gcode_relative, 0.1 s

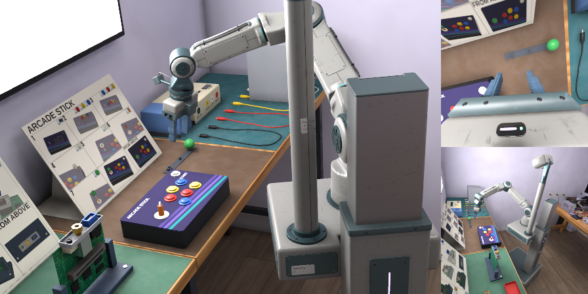R 434 453 127, 11 16 -98, 84 -55 0, 53. Base. Camera -1238 284 867, 90 3 -43, -1 -100 -9

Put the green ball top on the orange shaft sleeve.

G91 G1 X25.9 Y-2.6 Z-3.8 A-1.5 B1.6 C-2.3 S52.9
